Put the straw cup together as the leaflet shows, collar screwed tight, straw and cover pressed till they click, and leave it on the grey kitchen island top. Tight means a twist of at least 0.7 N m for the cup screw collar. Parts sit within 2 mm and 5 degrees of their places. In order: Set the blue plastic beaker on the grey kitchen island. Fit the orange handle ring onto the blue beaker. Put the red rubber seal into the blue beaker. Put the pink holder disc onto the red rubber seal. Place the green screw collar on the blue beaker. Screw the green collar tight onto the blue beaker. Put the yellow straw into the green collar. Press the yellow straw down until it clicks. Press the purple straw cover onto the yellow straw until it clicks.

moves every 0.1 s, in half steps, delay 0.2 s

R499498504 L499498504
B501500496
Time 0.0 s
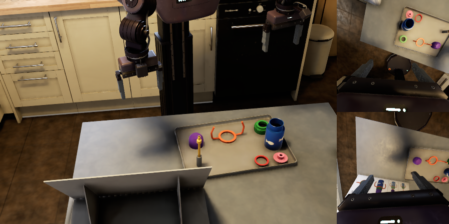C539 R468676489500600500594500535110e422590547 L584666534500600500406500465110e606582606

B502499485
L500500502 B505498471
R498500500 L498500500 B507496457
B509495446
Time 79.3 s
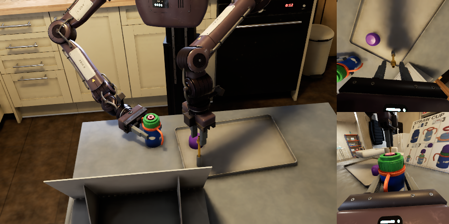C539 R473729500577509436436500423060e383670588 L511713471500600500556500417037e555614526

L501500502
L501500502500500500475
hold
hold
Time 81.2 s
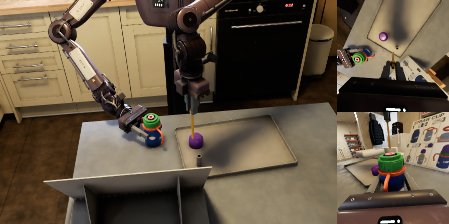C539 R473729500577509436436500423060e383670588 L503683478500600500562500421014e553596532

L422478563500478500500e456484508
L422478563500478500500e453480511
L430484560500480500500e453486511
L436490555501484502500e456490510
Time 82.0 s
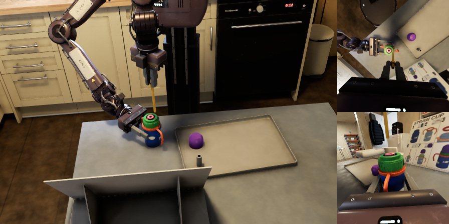C539 R473729501577509436436500423060e383670588 L473677501500600500581500441014e537589536

L502520504
L503510501
L503504503
hold
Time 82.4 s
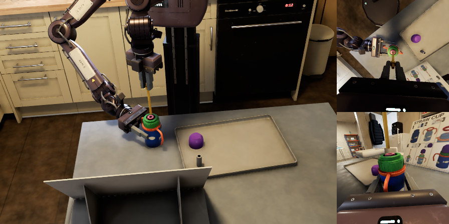C539 R473729500577509436436500423060e383670588 L471681502500600500582500443014e536591535

hold
L503500501
hold
hold
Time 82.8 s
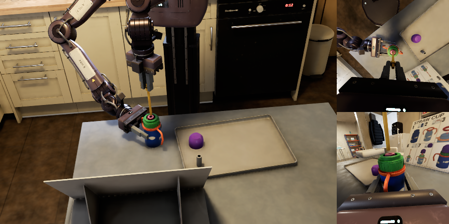C539 R473729500577509436436500423060e383670588 L471682502500600500582500443014e536591535

hold
hold
L503498503
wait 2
L504504500499500503500
L504508500500496504500
L504508500499484503500
L503506501500470500500
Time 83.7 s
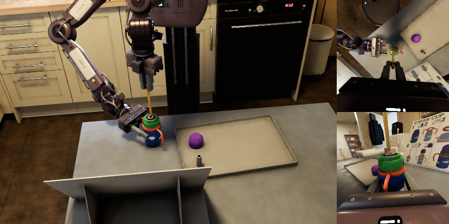C539 R473729500577509436436500423060e383670588 L471683502499600500582500443014e538592535

L502504504500448500500
L503504503500428500500
L505506502500418500500e498512496
L504506500500416500500
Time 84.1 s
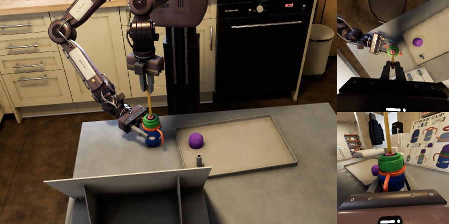C539 R473729500577509436436500423060e383670588 L471684502499600499596501471014e538595533

L503510503500416500500e493504499
L505512502500422500500e496502500
L505514502500452500500
L505514502
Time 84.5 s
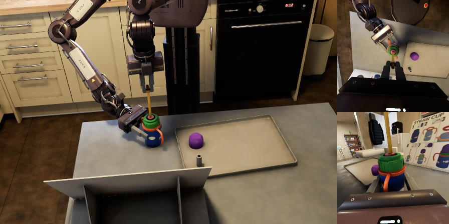C539 R473729500577509436436500423060e383670588 L471684502499600498594501533014e538595533

hold
hold
L504512505502500499500
L505510507504500498500
hold
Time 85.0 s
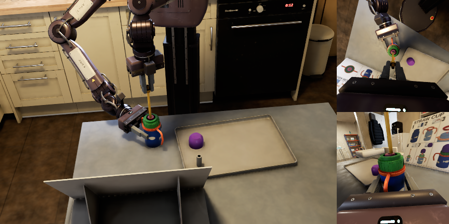C539 R473729500577509436436500423060e383671588 L471684502499600498589501546014e538595533

L506512504502504499500
L506514504502516499500
L506516504501532497500
L506518504501554497500
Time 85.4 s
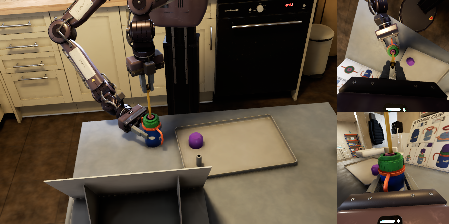C539 R473729500577509436436500423060e383671588 L471684502499600499591501542014e538595533

L506518504501574497500
L505518502501584497500
L505520502499586498500e483486511
L505522502500584500500e485486511
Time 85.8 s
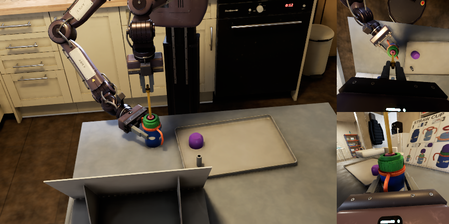C539 R473729500577509436436500423060e383671588 L471684502500600500600500493015e536592535

L506524504502578499500
L505524502501550497500
L505524502
L506522504500506500500
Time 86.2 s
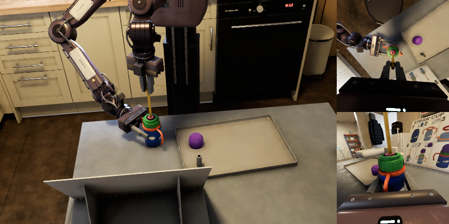C539 R473729500576509436436500423060e383671588 L471685502500600500583500445015e534588538

hold
hold
L505532502
L505546502
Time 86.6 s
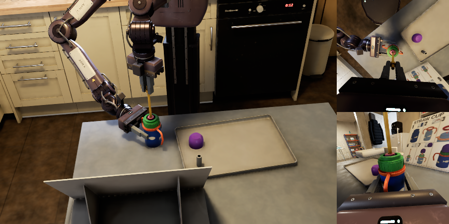C539 R473729500576509436436500423060e383671588 L471685502499600499582500443014e535588538

L506566504
L506580504
L513602505
R502500499500500500500 L501500497500500500500
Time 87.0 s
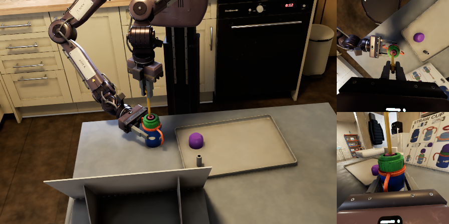C539 R473729501577509436436500423060e384671588 L470689502498600498582501443014e534591536

L500500496500500500500
hold
hold
hold
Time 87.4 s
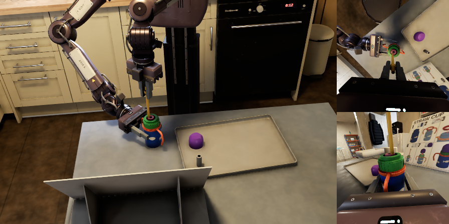C539 R473729500577509436436501423060e383671588 L470688501498600499582501443015e534591536

L503498503
L503496503
L505494502497500499500
L510494502493500499500
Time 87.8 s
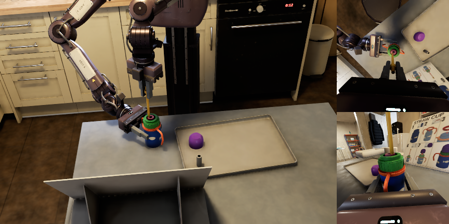C539 R473729500577509436436501423060e383671588 L470688501498600499582501443015e535591536

L508498503
hold
hold
L503500501
